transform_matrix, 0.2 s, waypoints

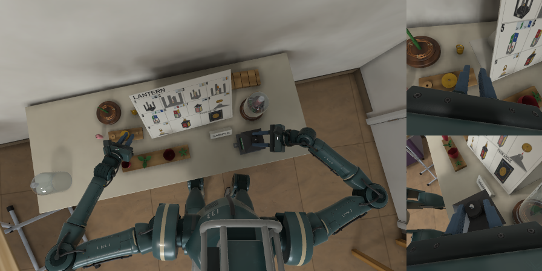R 392 -125 919, 0 77 -64, 100 -1 -2, 37. L 389 437 886, 75 -20 -63, -24 -97 2, 19. Base. Camera 288 101 1922, 11 0 -99, 4 -100 0
right matrix: 0.017 1.000 -0.004 0.392 0.635 -0.008 0.772 -0.125 0.772 -0.016 -0.635 0.919; gripper: 0.037
left matrix: 0.619 -0.242 0.748 0.389 -0.141 -0.970 -0.198 0.437 0.773 0.017 -0.634 0.886; gripper: 0.019
base: 0.000 0.000 0.000

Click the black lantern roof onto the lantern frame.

right matrix: 0.022 1.000 -0.007 0.392 0.639 -0.008 0.769 -0.125 0.769 -0.021 -0.639 0.916; gripper: 0.042
left matrix: 0.619 -0.242 0.747 0.389 -0.141 -0.970 -0.198 0.437 0.772 0.017 -0.635 0.886
